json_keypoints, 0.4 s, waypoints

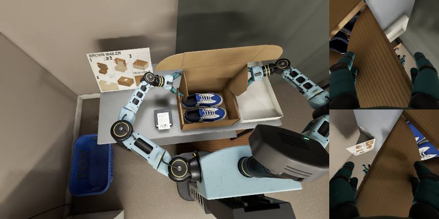R 537 -184 266, 9 87 -48, -78 -24 -58, 112, tips 19 -66 131, 19 66 131, -19 65 131, -19 -66 131. L 539 142 266, 8 -87 -48, 78 -24 57, 112, tips 19 66 131, 19 -66 132, -19 -67 131, -19 66 131. Base. Camera 73 272 1060, 37 -1 -93, -10 -99 -3
{"right": {"points": [526.7, -289.1, 323.5, 588.8, -168.7, 304.1, 485.9, -199.8, 228.1], "thumb": [18.6, -66.0, 131.1], "index": [18.6, 65.8, 130.7], "middle": [-18.6, 65.2, 131.1], "ring": [-18.6, -65.8, 131.2]}, "left": {"points": [528.8, 247.3, 323.6, 590.2, 126.6, 304.1, 487.1, 158.2, 228.5], "thumb": [18.5, 66.5, 131.5], "index": [18.6, -66.0, 131.6], "middle": [-18.6, -67.5, 130.9], "ring": [-18.6, 66.1, 131.3]}, "base": [0.0, 0.0, 0.000]}

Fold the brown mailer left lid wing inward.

{"right": {"points": [507.4, -289.3, 314.2, 572.3, -169.4, 302.0, 478.1, -199.5, 215.1], "thumb": [18.6, -65.8, 131.2], "index": [18.6, 66.7, 130.6], "middle": [-18.6, 66.1, 131.1], "ring": [-18.6, -65.7, 131.2]}, "left": {"points": [510.6, 248.1, 315.7, 573.8, 127.4, 302.9, 479.7, 159.1, 216.4], "thumb": [18.5, 66.3, 131.3], "index": [18.6, -66.5, 131.2], "middle": [-18.6, -64.7, 132.1], "ring": [-18.6, 65.9, 131.0]}, "base": [0.1, -0.1, 0.000]}
